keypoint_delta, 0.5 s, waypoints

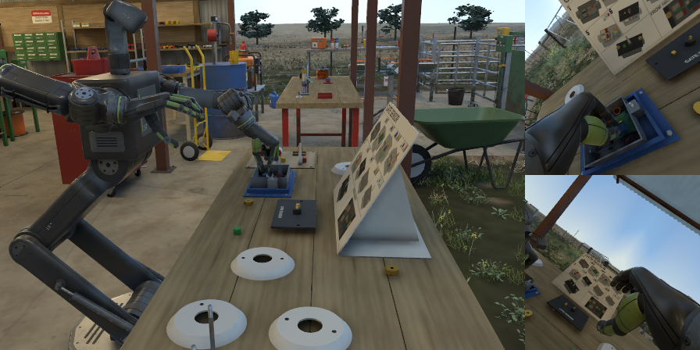R -181 215 1088, 69 71 11, 71 -70 10, 70, tips 15 5 125, 21 89 126, 4 89 125, -12 90 122, -27 91 108. L -2 402 1401, -3 100 -2, -100 -3 8, 0, tips 15 -39 125, 17 -52 125, 6 -43 74, -10 -40 66, -21 -39 60. Base. Camera 460, -1 29 96, 100 3 0

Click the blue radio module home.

R500500500503497500497503499t500500500i500500500m500500500r500500500l500500500 L500511500499501500499501500t501495498i501505498m500500496r500500496l501499497 B500500500
